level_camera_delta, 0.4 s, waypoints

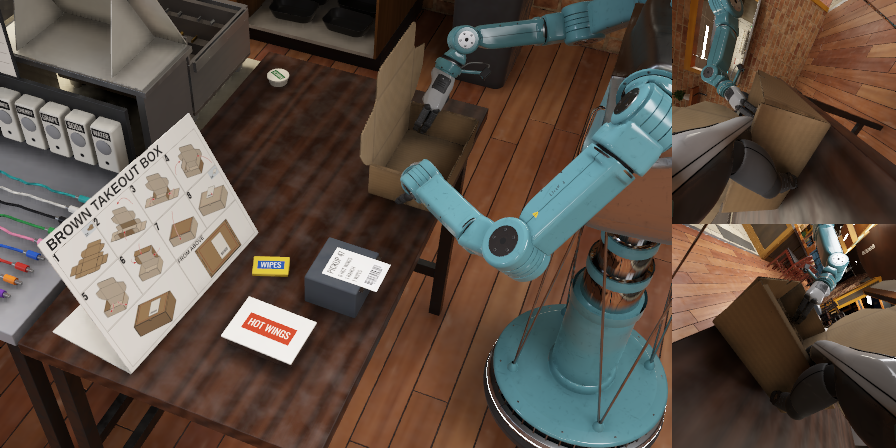R 235 1275 1621, -29 95 5, -39 -7 -92, 4, tips 17 40 122, 21 58 125, 5 59 123. L 175 1281 1376, -36 90 26, -39 11 -92, 5, tips 11 -32 124, 19 -51 121, 4 -53 122. Base. Camera 2078, 1 71 71, 100 -2 0

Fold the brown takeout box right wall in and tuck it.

R499505502501500500496t502517493i499485494m500495498 L501502501501501500495t505477492i501514492m500501499 B539461553
